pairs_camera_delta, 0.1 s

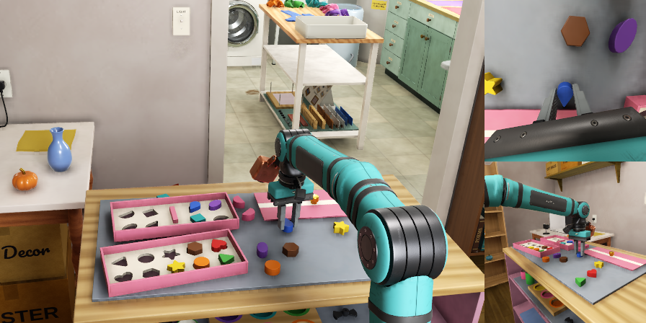R 121 163 1541, -4 90 44, -92 13 -37, 28. Base. Camera 852, 4 -90 -44

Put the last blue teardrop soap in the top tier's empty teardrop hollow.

position x=-10 y=-33 z=-18 rotation rx=+0.3 ry=+1.3 rz=+0.8 grip=-8 | base forward=+0 left=+0 turn_left=+0.0
